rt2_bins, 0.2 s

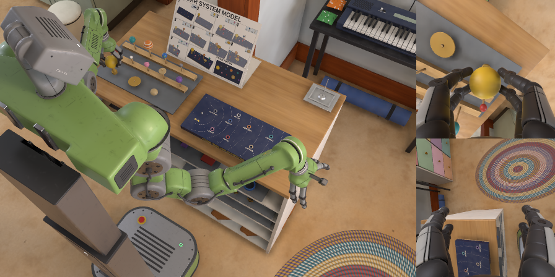R 378 -573 1076, 26 -33 -91, -96 6 -29, 126, tips 18 -74 147, 18 74 147, -18 74 147, -18 -74 147. L 538 450 935, 0 0 -100, -49 87 0, 43, tips 18 29 147, 18 -30 147, -18 -32 147, -18 31 147. Base. Camera -235 -610 2260, 42 30 -85, 53 -85 -3

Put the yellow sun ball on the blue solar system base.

0 128 128 128 128 128 128 0 128 128 128 128 128 128 128 128 128 128 128 128 128 128 128 128 128 128 205 128 118 125 128 140 124 128 141 124 128 116 124 128 128 128
